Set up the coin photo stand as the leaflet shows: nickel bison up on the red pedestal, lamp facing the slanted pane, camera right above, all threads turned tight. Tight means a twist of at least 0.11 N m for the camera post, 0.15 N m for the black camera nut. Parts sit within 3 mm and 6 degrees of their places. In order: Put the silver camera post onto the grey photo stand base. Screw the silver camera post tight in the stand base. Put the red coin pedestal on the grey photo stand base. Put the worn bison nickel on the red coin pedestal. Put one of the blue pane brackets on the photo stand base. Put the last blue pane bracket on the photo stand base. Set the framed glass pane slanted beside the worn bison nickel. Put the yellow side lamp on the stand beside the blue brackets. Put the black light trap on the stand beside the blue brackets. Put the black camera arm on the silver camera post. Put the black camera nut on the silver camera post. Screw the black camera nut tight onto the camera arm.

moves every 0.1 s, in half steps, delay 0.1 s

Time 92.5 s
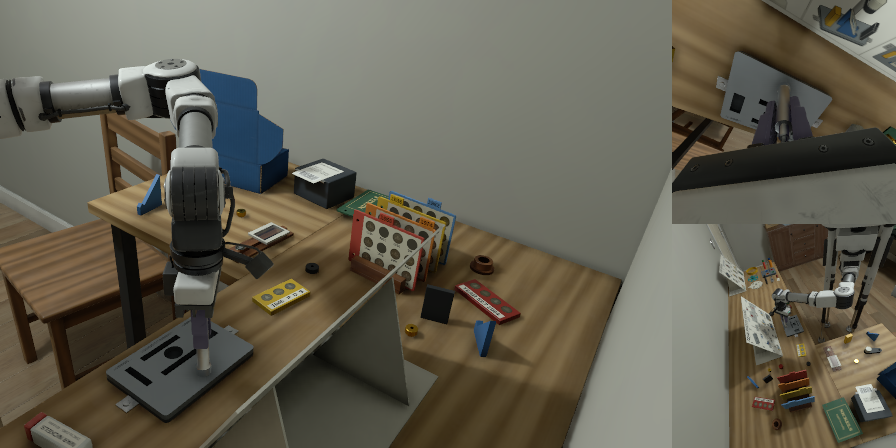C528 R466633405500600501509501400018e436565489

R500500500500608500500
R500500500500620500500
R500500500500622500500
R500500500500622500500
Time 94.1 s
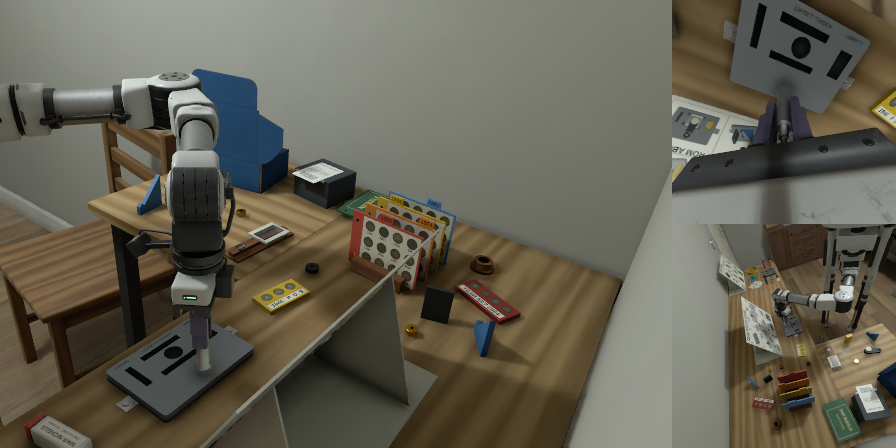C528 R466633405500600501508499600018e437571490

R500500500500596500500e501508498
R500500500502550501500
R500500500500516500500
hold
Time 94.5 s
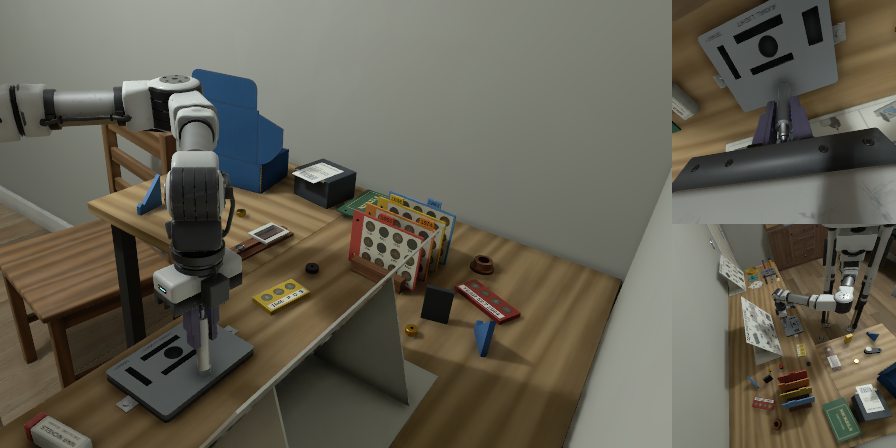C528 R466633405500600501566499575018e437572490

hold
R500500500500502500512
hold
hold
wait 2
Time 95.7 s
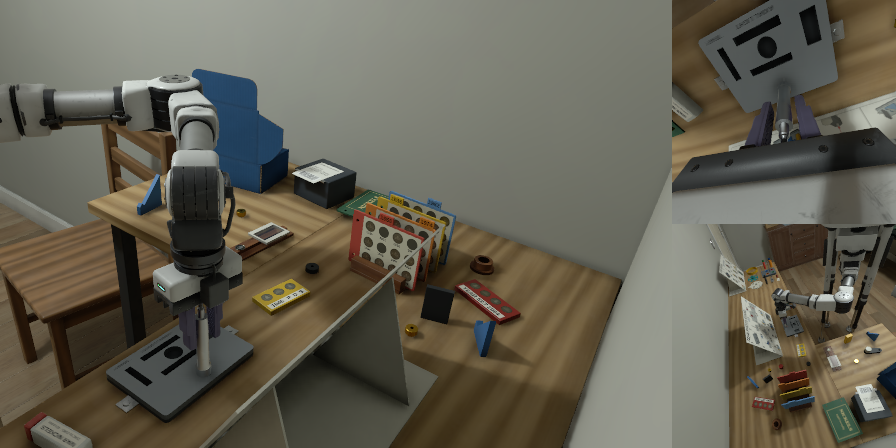C528 R466628405500600501568499574029e437569490

R520410520499484497500
R534438532496460495500
R543470540493436493500
R548494543488424492500
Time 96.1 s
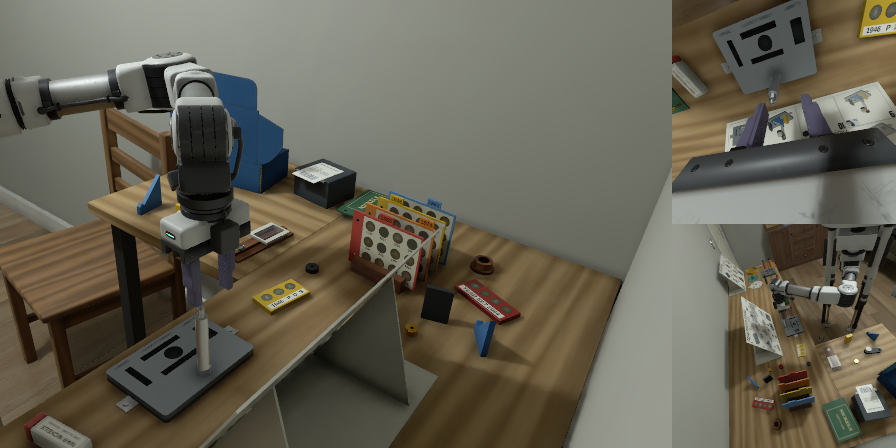C528 R470613409502600500556499583052e435562492

R550504544487422491500
R550512544485420493500
R548514543484420495500
R548516543483422496500e486524534
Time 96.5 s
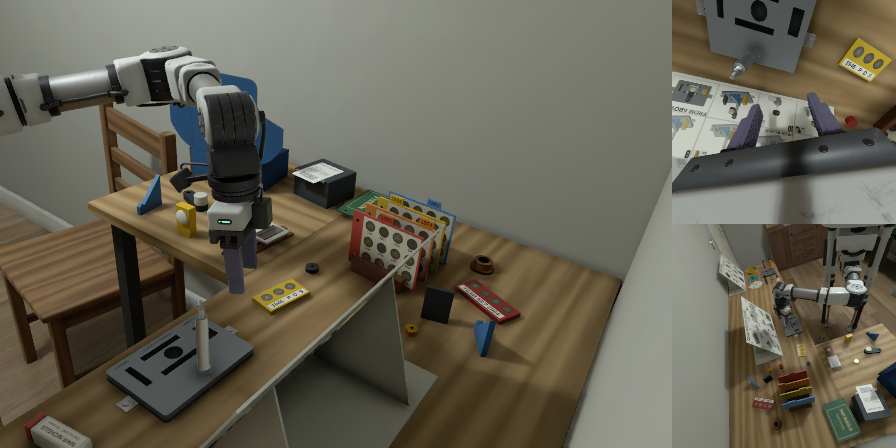C528 R481614419511599494496507600060e430563502

R547518542483424496500e485522531
R547520542481422497500e486522529
R548518543478422498500
R548518543477424499500
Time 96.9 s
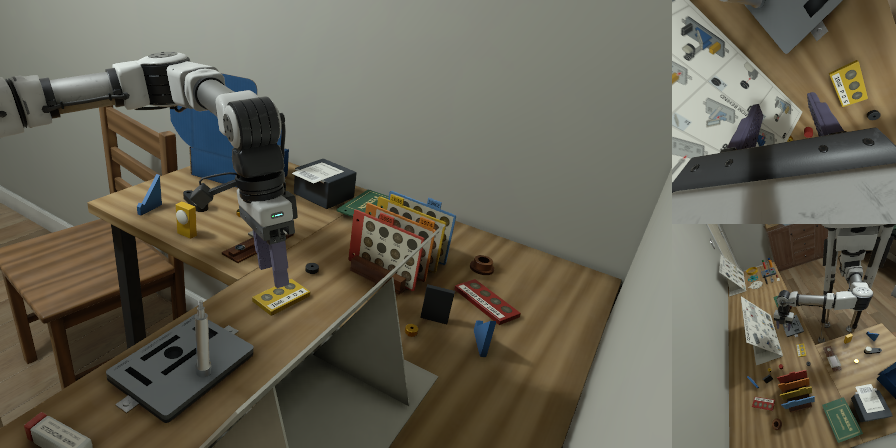C528 R491618428518598489444520580060e427568508

R547522542476424501500
R547520542474424500500
R547518542473424502500
R547518542472426503500
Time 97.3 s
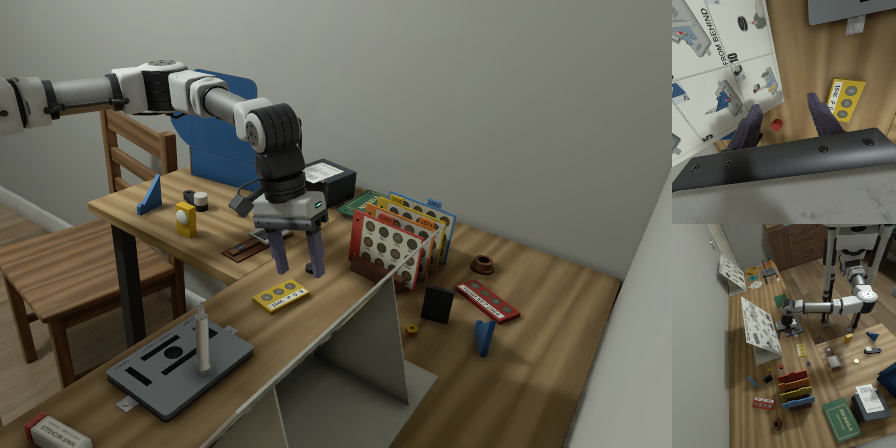C528 R501622437526595484411530534060e424573513

R547520542469426504500
R548520540468426506500
R548522540467428507500
R549524539465428506500
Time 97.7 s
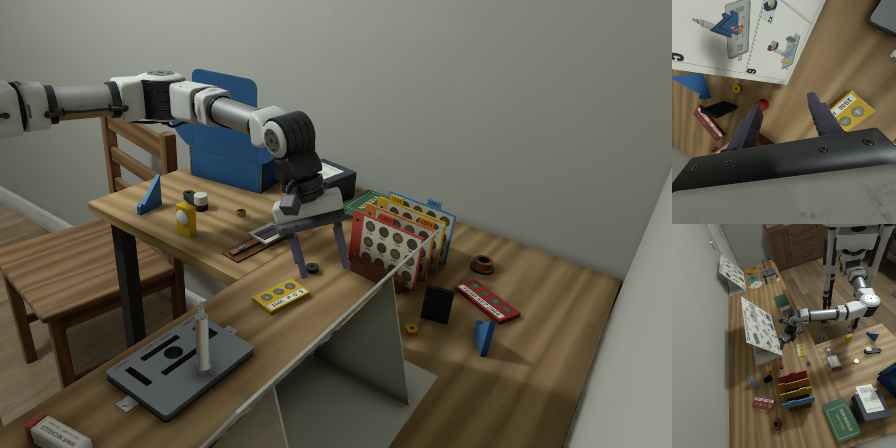C528 R510626445532592479406529484060e423578515

R549526539465428506500
R548528533463430510500
R548534526463434510500
R542544508472452506500
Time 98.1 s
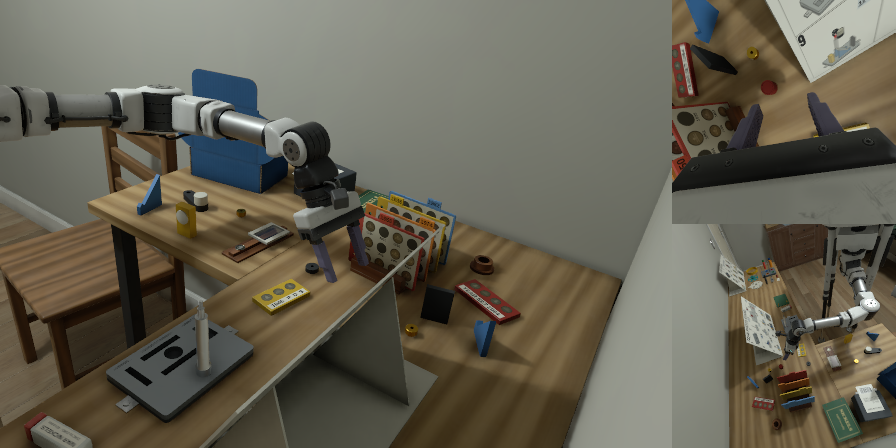C528 R520631452539589475427513433060e421585516

R535548494485474502500
R518534490494490501500
hold
R500500500
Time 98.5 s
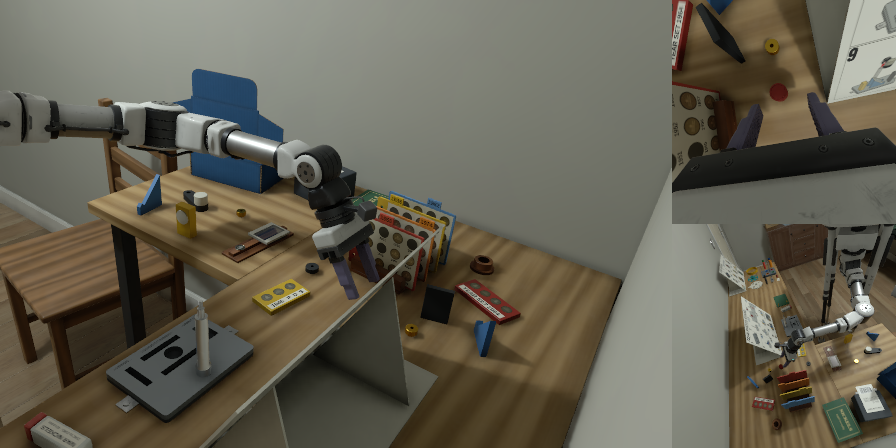C528 R527640453542586472445500417060e423591512

hold
R503502499501500498480
R513508499
R522518495
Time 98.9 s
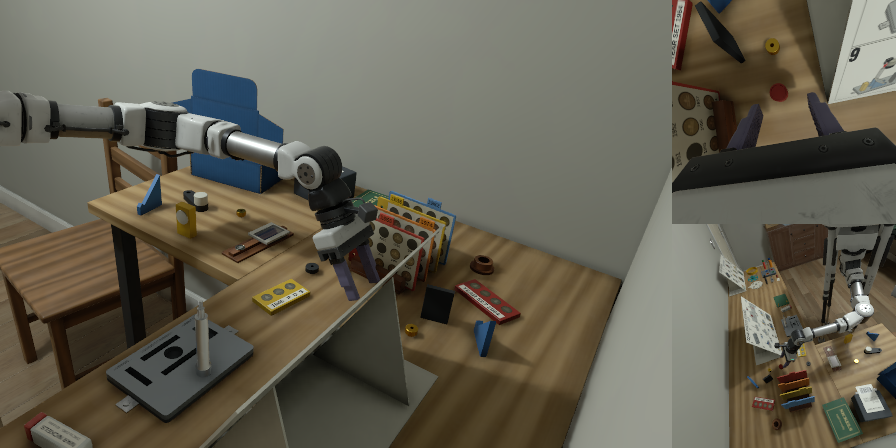C528 R527640453543586473445501416060e423591512

R527528491
R527532491
R520530491
R513522494498500499500
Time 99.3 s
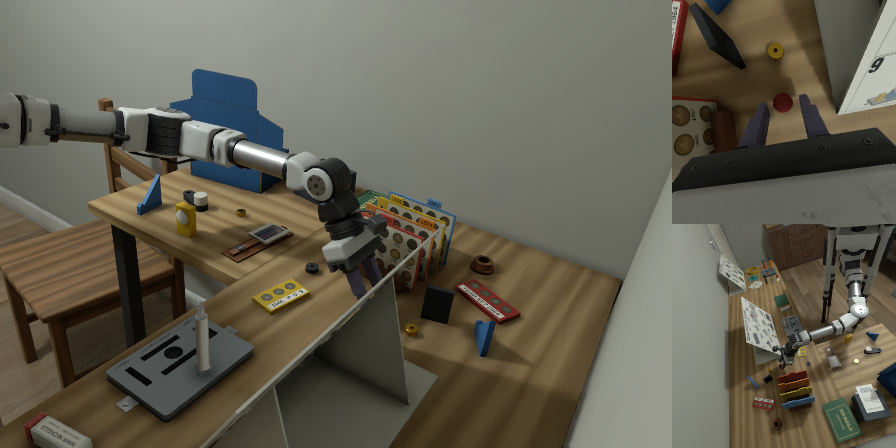C528 R533646451543586473445501417040e427594506

R507514497
hold
hold
R500498500500500500460
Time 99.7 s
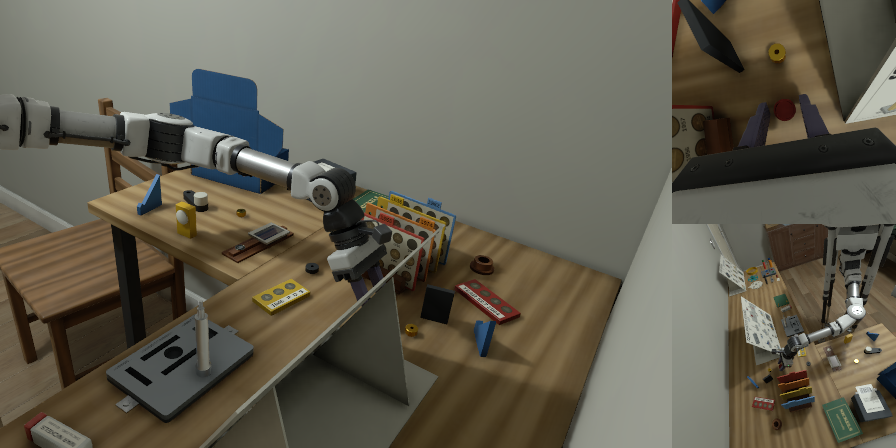C528 R534648450543586472445501417040e427595505

hold
R500500500
hold
hold
hold
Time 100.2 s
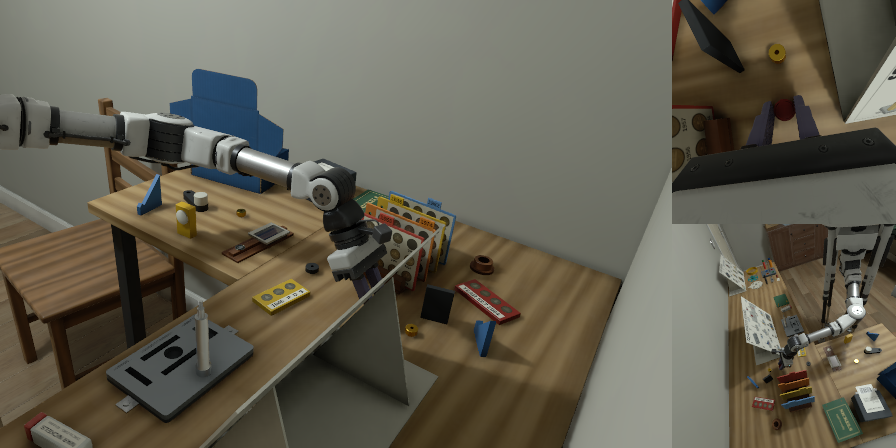C528 R534648450543586472445501417027e427595505

R500498500
R500486500
R500472500
R500460500
R500456500
